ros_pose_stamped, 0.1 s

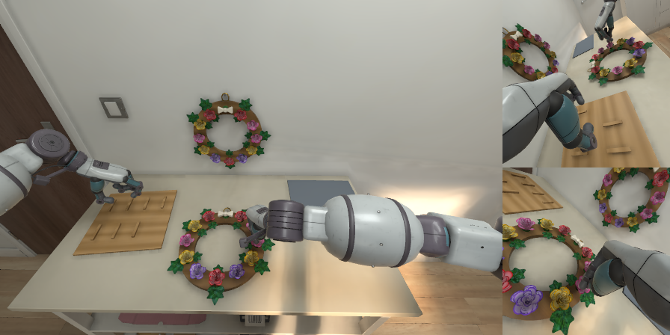R 591 -20 69, 1 0 -100, 95 32 1, 0, tips 13 63 148, 28 48 148, 8 56 84. L 691 439 143, 0 0 -100, -35 94 0, 31, tips 24 -23 135, 24 -93 136, 8 -55 93. Base. Head 0 38. Camera 191 -1 670, 79 0 -61, 0 -100 0
right_pose: {position: {x: 0.5906, y: -0.0203, z: 0.0686}, orientation: {x: 0.585, y: 0.811, z: 0.002, w: 0.003}}
right_gripper: {position: 0.0000}
right_thumb: {thumb_x: 0.0132, thumb_y: 0.0629, thumb_z: 0.1479}
right_index: {index_x: 0.0285, index_y: 0.0476, index_z: 0.1478}
right_middle: {middle_x: 0.0084, middle_y: 0.0559, middle_z: 0.0836}
left_pose: {position: {x: 0.6909, y: 0.4386, z: 0.1433}, orientation: {x: -0.176, y: 0.984, z: 0.001, w: 0.000}}
left_gripper: {position: 0.0306}
left_thumb: {thumb_x: 0.0240, thumb_y: -0.0230, thumb_z: 0.1354}
left_index: {index_x: 0.0243, index_y: -0.0934, index_z: 0.1363}
left_middle: {middle_x: 0.0080, middle_y: -0.0547, middle_z: 0.0931}
base: {forward: 0.0000, left: 0.0000, turn_left: 0.000}
head: {pan: 0.000, tilt: 0.665}

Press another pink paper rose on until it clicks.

right_pose: {position: {x: 0.6016, y: -0.0173, z: 0.0776}, orientation: {x: 0.585, y: 0.811, z: 0.002, w: 0.002}}
right_thumb: {thumb_x: 0.0236, thumb_y: 0.0834, thumb_z: 0.1383}
right_index: {index_x: 0.0325, index_y: 0.0336, index_z: 0.1398}
right_middle: {middle_x: 0.0093, middle_y: 0.0553, middle_z: 0.0815}
left_pose: {position: {x: 0.6937, y: 0.4392, z: 0.1425}, orientation: {x: -0.176, y: 0.984, z: 0.001, w: 0.000}}
left_gripper: {position: 0.0304}
left_thumb: {thumb_x: 0.0239, thumb_y: -0.0228, thumb_z: 0.1354}
left_index: {index_x: 0.0244, index_y: -0.0934, index_z: 0.1362}
left_middle: {middle_x: 0.0080, middle_y: -0.0548, middle_z: 0.0931}
base: {forward: 0.0002, left: 0.0001, turn_left: 0.000}
